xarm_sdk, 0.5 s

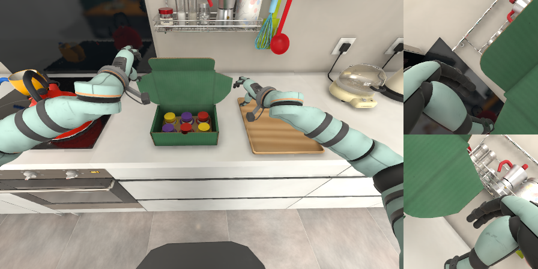R 619 -159 1037, 58 21 -79, 74 27 61, 60, tips 13 3 105, 18 75 106, 3 76 105. L 607 179 1149, 79 -3 -61, -61 3 -79, 46, tips 13 -10 104, 17 -68 105, 4 -69 105. Base. Head -2 42. Camera 143 -3 1365, 65 -2 -76, -3 -100 0
right.set_servo_cartesian([619.4, -159.3, 1036.8, 142.1, 0.0, 109.8])
right.set_gripper_position(630)
right.move_thumb(12.6, 3.0, 104.9)
right.move_index(18.2, 75.2, 105.7)
right.move_middle(3.0, 75.6, 105.2)
left.set_servo_cartesian([607.0, 178.7, 1148.7, -127.7, 0.2, -92.3])
left.set_gripper_position(487)
left.move_thumb(12.7, -9.9, 104.5)
left.move_index(17.3, -68.3, 105.1)
left.move_middle(3.5, -69.1, 105.3)
base.move(0.0, 0.0, 0.0)
head.move(-1.7, 41.7)

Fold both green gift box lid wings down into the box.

right.set_servo_cartesian([619.5, -155.9, 1037.0, 142.2, 0.0, 109.8])
right.move_thumb(12.6, 2.9, 104.9)
right.move_index(18.2, 75.3, 105.7)
right.move_middle(3.0, 75.8, 105.2)
left.set_servo_cartesian([617.5, 241.4, 1085.3, -138.6, 0.3, -105.8])
left.set_gripper_position(629)
left.move_thumb(12.8, -2.9, 104.4)
left.move_index(17.3, -75.7, 105.3)
left.move_middle(3.6, -75.8, 105.3)
base.move(0.0, -0.1, 0.0)
